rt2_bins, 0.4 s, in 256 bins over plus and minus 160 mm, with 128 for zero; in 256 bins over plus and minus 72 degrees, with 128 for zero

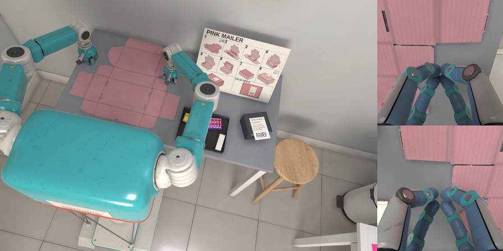R 577 -151 81, 1 -1 -100, 73 69 0, 10, tips 0 -13 123, 10 0 123, 0 10 123, -11 0 123. L 583 258 77, -2 -2 -100, -69 73 0, 5, tips 0 10 123, 8 0 124, 0 -8 124, -8 0 124. Base. Camera -205 -261 1256, 43 -2 -90, 18 -98 10

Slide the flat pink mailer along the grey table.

0 128 129 119 128 128 127 255 128 133 128 124 128 128 128 124 128 132 128 127 129 129 119 128 128 128 255 128 124 128 124 128 127 128 132 127 132 128 127 128 128 128
